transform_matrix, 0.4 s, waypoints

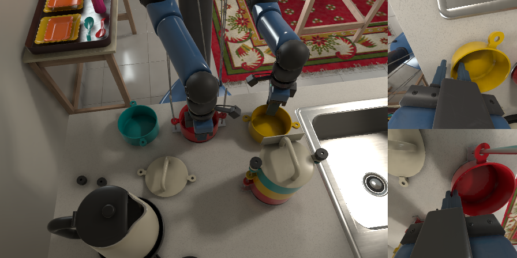R 637 11 51, 0 0 -100, -99 -11 0, 4. L 533 242 45, 0 0 -100, 98 -19 0, 30. Base. Camera 1016 2 724, -51 -2 -86, 1 100 -3
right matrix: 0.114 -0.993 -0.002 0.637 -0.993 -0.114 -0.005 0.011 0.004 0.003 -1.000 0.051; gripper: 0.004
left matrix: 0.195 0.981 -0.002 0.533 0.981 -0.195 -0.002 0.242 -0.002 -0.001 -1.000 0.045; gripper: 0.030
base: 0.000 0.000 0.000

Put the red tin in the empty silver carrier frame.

right matrix: 0.113 -0.994 0.008 0.636 -0.994 -0.113 -0.005 0.010 0.006 -0.008 -1.000 0.050; gripper: 0.030
left matrix: 0.195 0.981 -0.002 0.533 0.981 -0.195 -0.002 0.242 -0.002 -0.001 -1.000 0.046; gripper: 0.000
